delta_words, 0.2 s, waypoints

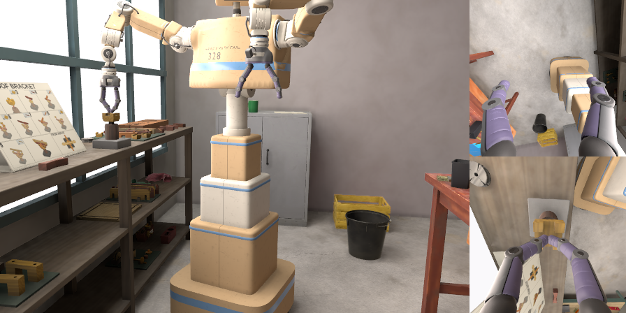R -542 92 1728, 0 100 0, 97 0 -23, 0, tips 0 -6 146, 0 6 146. L 77 12 1305, 0 100 0, -90 0 44, 126, tips 0 75 146, 0 -74 147. Base. Camera 1078, 0 17 99, 100 -1 0

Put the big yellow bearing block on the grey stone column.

R down 7 tipaway 0t500502499i500496498 L right 0 B500500500
